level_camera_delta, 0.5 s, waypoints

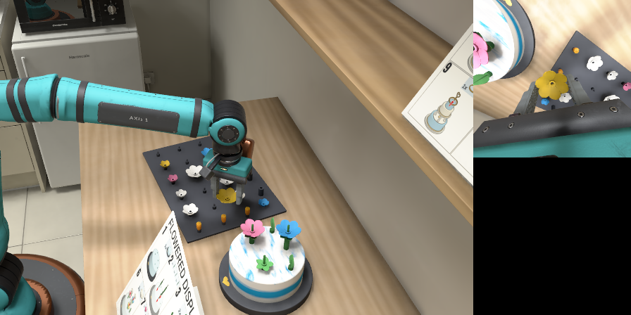R -12 843 935, 0 100 1, -93 0 36, 52. Camera 982, 1 61 79, 100 -1 0

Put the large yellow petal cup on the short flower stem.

R566453348499536500497
